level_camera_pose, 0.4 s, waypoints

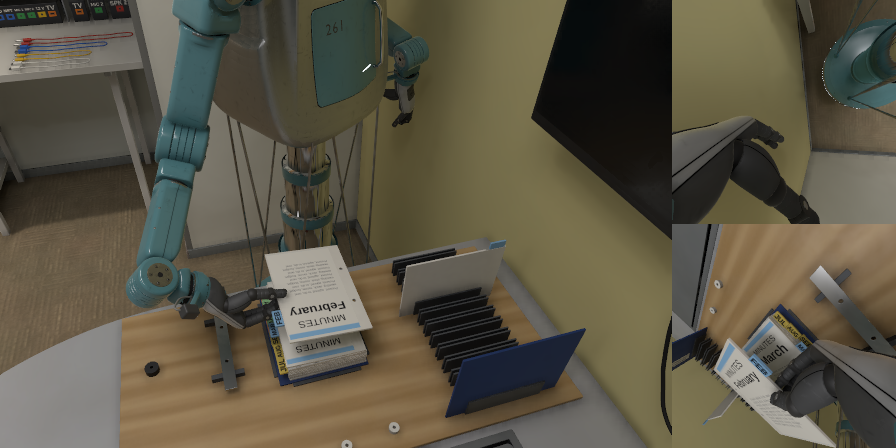R -87 706 604, 95 -8 31, 9 100 1, 0, tips 15 38 124, 21 53 125, 4 53 125. L 152 704 1314, -53 59 61, -65 -74 15, 96, tips 15 12 123, 21 -106 124, 4 -106 125. Base. Camera 1592, 1 66 75, 100 -2 0
R478676401595492531509600501000t500500500i500500500m500500500 L538676578447559561435426515096t500500500i500500500m500500500 B500500500

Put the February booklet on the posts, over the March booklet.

R477680403595489528510599504000t500514494i500492497m500495498 L538676579
